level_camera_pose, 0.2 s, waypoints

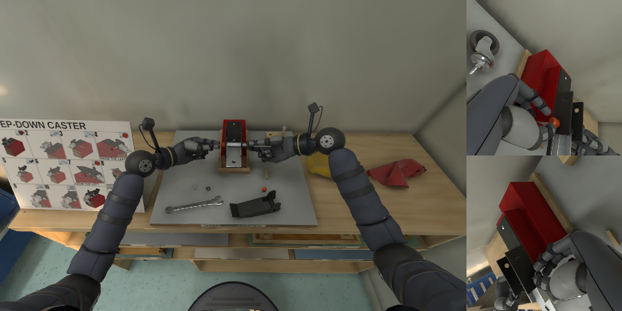R 56 439 414, -100 0 1, 1 86 50, 3, tips 15 38 124, 24 56 125, 6 56 125, -10 40 65, -21 39 59. L -56 441 415, 99 6 10, 11 -50 -86, 5, tips 14 -31 124, 17 -60 126, 6 -43 74, -10 -41 64, -22 -40 58. Base. Head 0 50. Camera 606, 0 77 64, 100 0 0
R514610354400500501501586550003t500500500i500500500m500500500r500500500l500500500 L486610354599506510511450414005t500500500i500500500m500500500r500500500l500500500 B500500500 E500500

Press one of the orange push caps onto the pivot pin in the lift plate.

L486610354599506510511450414011t501503500i499494500m500500501r500501501l500500501 E499500
